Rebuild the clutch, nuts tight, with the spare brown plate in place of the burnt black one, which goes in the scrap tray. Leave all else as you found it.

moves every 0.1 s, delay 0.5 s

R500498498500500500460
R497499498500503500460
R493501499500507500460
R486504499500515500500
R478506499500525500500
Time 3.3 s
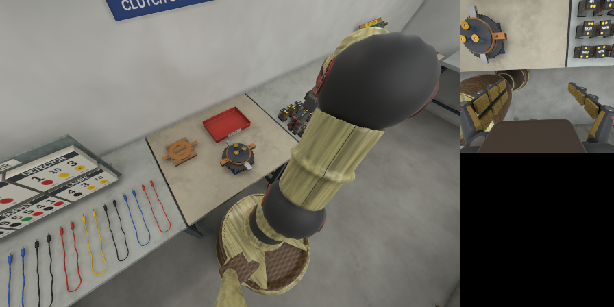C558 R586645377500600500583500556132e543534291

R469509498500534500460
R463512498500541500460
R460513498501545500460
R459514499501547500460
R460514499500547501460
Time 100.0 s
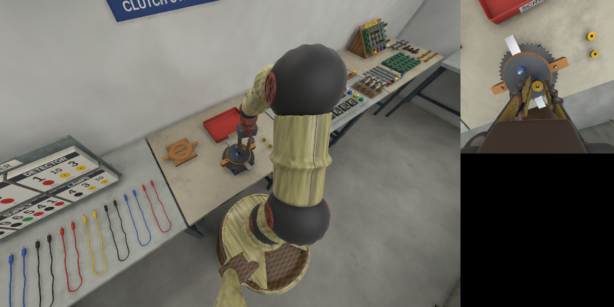C558 R520686373499600500600501503030e529541301

R500498499501555500500
R500498499501555500500
R500498499500555500500
R500499499500555500500
R501499499500554499500
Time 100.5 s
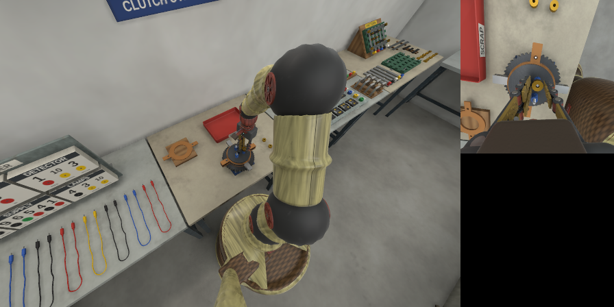C558 R520686373500600500564500423030e529541302

R501499498500554500500
R500498499500551500500
R500498499500533500500
hold
hold
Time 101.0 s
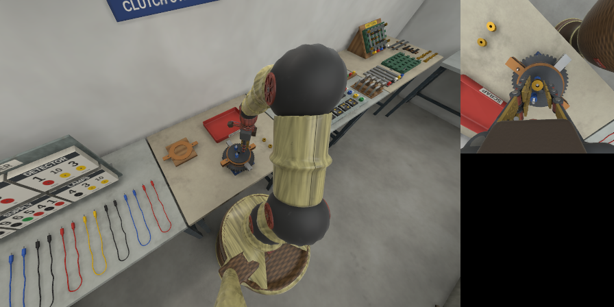C558 R520686373500600500468500405030e529541301

R500499499500500500500
hold
hold
R501498499500498500489
R501498499500496500500
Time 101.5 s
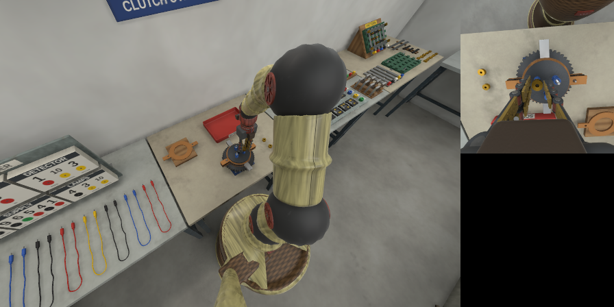C558 R520686373500600500415500447030e529541301

R500499499500491500500
R500499499500484500500
R500499499500468500500
R500499499501454500500
R501499499501447501500
R501499499500445501490
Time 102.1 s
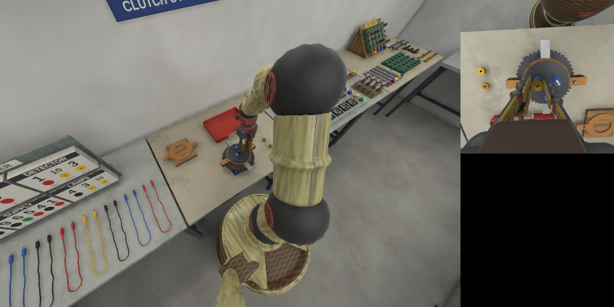C558 R520686373500600500417500444027e529541301

R500499499500445500500
R500499499500445500500
R500499499500445500500
R500499499500445500500
R500499499500445500500
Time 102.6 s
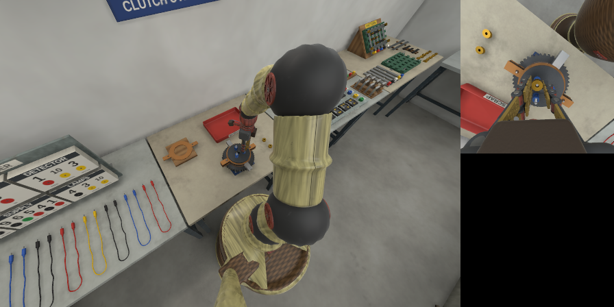C558 R520686373500600500486500401025e529541301

R500499500500445500500
R500499500500445500500
R500499500500446500500
R500499500500446500500
R500499500499445500500
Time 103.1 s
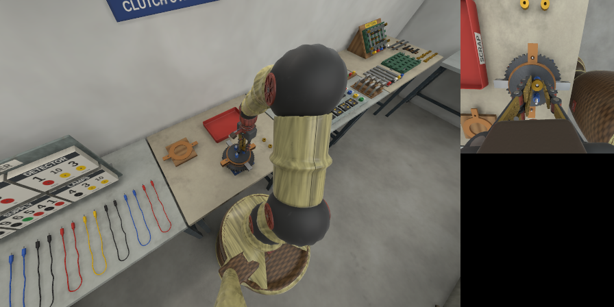C558 R520686373500600501570500428025e528541301

R500499500499445500500
R500499499500445501500
R500499499500445501500
R500499499500445501500
R500499499500445501500
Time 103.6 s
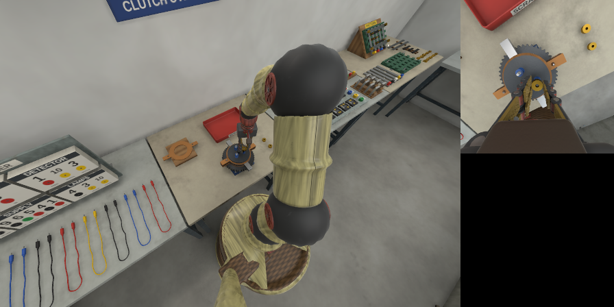C558 R520686373500600500595500531025e528541302

R500499499500445501500
R500499499500445500500
R500499499500445500500
R500499499500445500500
R500499499500445500500
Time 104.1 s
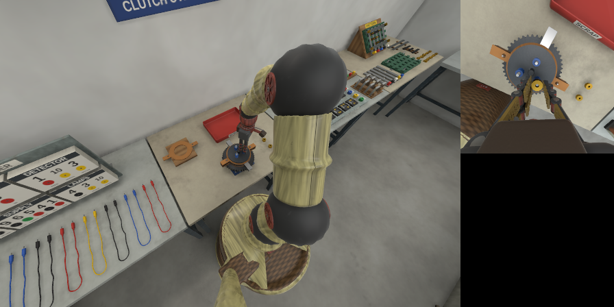C558 R520685373500600500524500597025e529541301

R500499499500445500500
R500499499500449500500
R500499499500468500500
R500499499500488500500
hold
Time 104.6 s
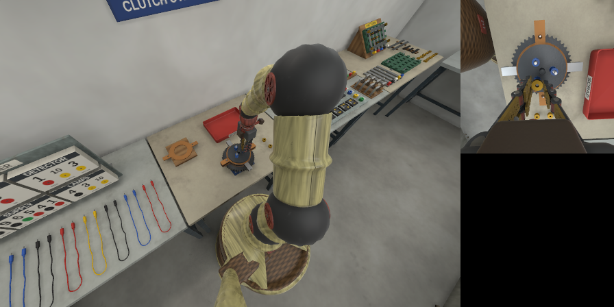C558 R520685373500600500430500572025e529541301

hold
R500499499500502500510
R500499499500504500505
R500499499500509500500
R500499499500516500500
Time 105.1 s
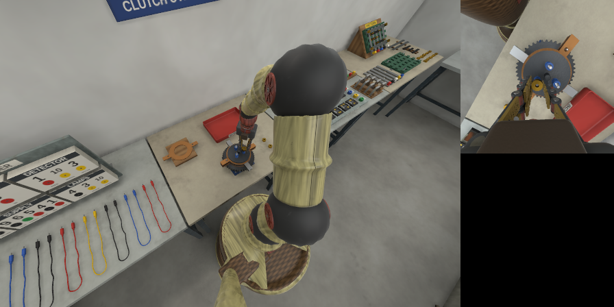C558 R520685373500600500405500531025e528541301

R501498499500532500500
R501498499500547500500
R500498499500553500500
R500499499500554500500
R500499499500555500500
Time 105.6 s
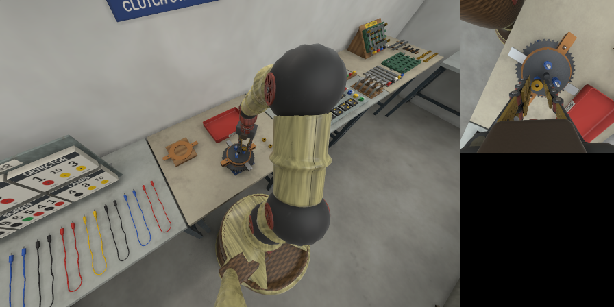C558 R520686373500600500410500543035e529541301

R500499499500555500500
R500498499500555500500
R501498498500555500500
R501498498500555499500
R500499499500554499500
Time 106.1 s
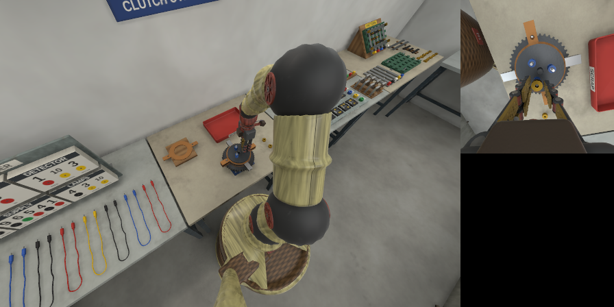C558 R520686373500600500482500598030e529541301

R500499500500554500500
R500499499500555500500
R501498499500555500500
R500498499500555500500
R500498499500555500500
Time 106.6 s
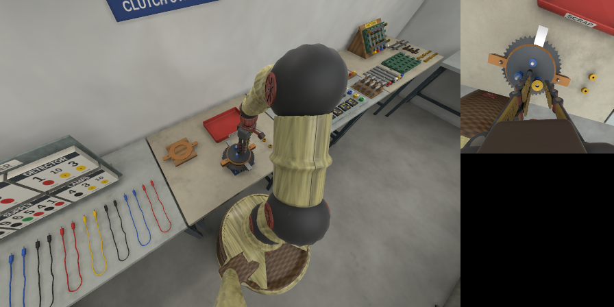C558 R520685373500600500574500568030e529541301

R500499499500554500500
R501499499500554500500
R501499498500555499500
R500498498500555499500
R500498499500555500500
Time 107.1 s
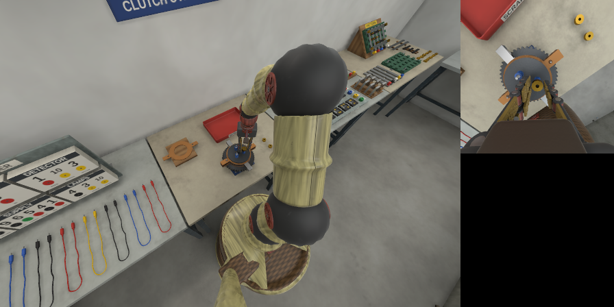C558 R520685373500600500596500473030e529541301

R500498499501555500500
R500499499500555500500
R500499499500555500500
R500499499500555500500
R500498499500554499500
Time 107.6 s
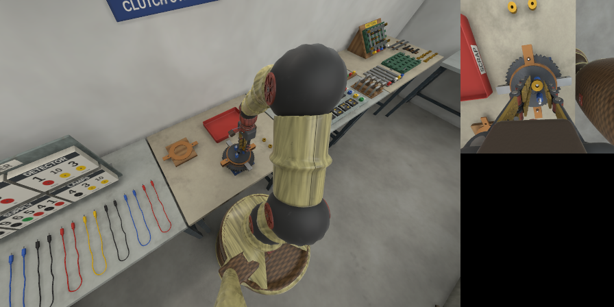C558 R520685373500600500529500404030e529541301

R501498499500551499500
R500499499501532500500
R500499499501512500500
R500498499500502500500
hold
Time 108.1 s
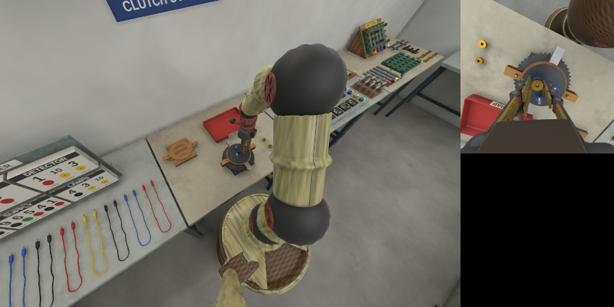C558 R520685373500600500434500425030e529541301

R501499499
hold
hold
R500498499500498500489
R500498499500496500500
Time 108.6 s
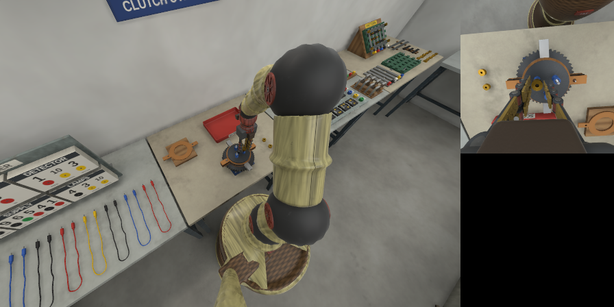C558 R520685373500600500415500447030e529541301

R500499499500491500500
R500499499500484500500
R500499499500468500500
R500498499500454500500
R501498499500447501500
R501498499500445501500
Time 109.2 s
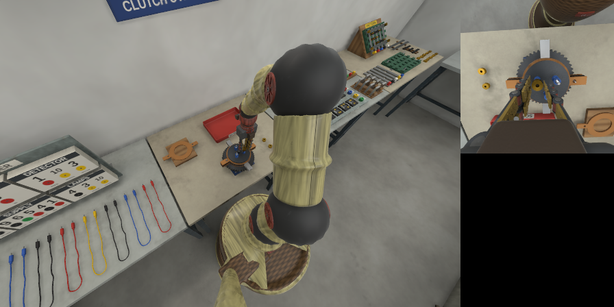C558 R520685373500600500417500445030e529541301

R501498499500445501500
R501498499500445500490
R501498499500445500500
R501498500500445500500
R501498500500446500500
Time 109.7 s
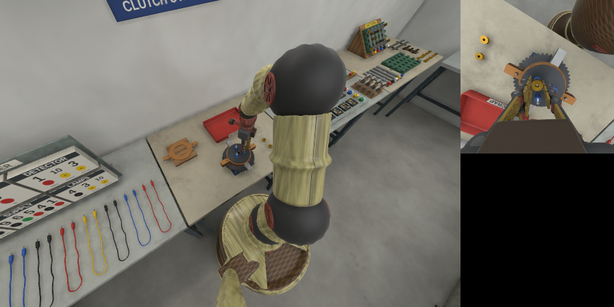C558 R520685373500600500476500403025e529541301

R500498500500445501500
R500498500500445501500
R500498500500445500500
R500498500500445500500
R500498500500445501500
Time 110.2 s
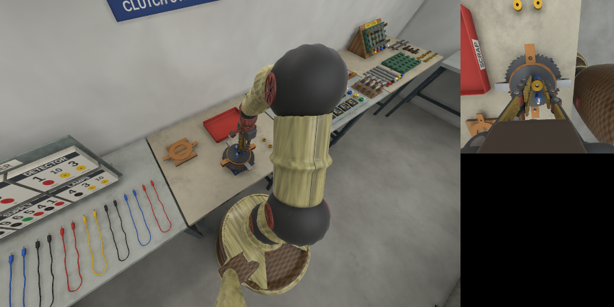C558 R520685373500600500570500428025e529541301

R500498500500445501500
R500498500500445501500
R500498500500446501500
R500498499500446501500
R500498499500445501500
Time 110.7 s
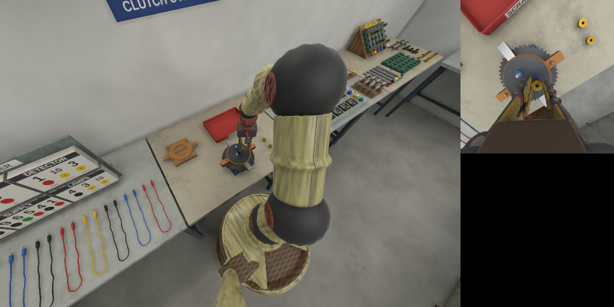C558 R520685373500600500599500511025e529541301

R500498499500445501500
R500498499500445501500
R500498499500445501500
R500498499500445500500
R500498499500445500500
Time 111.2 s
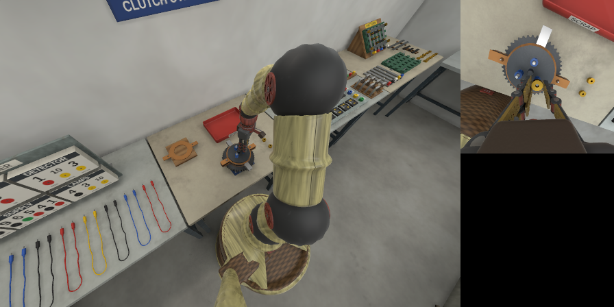C558 R520685373500600500534500594025e529541301

R500498499500445500500
R500498499500449500500
R500498499500468500500
R500498499500488500500
hold
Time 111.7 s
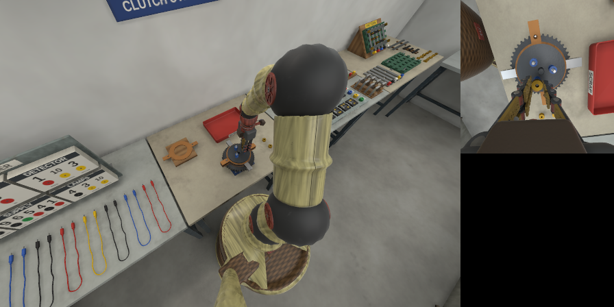C558 R520685373500600500438500579025e529541301

hold
R500498499500501500510
R500498499500504500505
R500498499500509500500
R500498499500516500500
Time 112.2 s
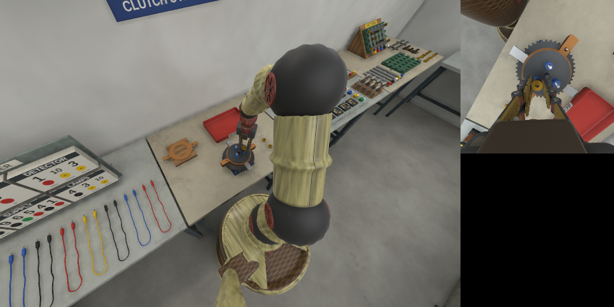C558 R520685373500600500405500531025e529541301

R500498499500532500500
R500498498500547500500
R500499498500553500500
R500499499500554500500
R501499499500555500500
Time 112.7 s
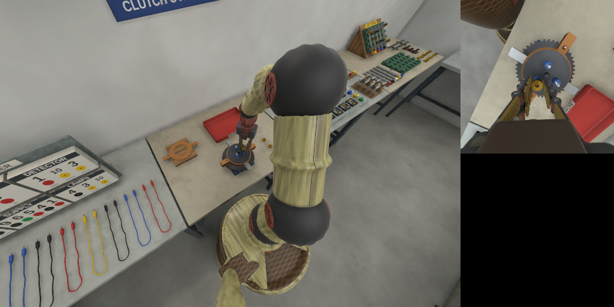C558 R520685373500600500410500543026e529541301

R501498499500555500500
R500498499500555500500
R500499499500555500500
R500499499500555500500
R501499499500555500500
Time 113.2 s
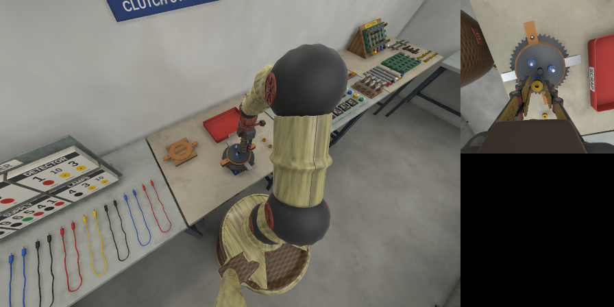C558 R520685373500600500472500596030e529541301

R501498499500554500500
R500498498499554500500
R500498499499555500500
R500499499500555499500
R500499499500555499500
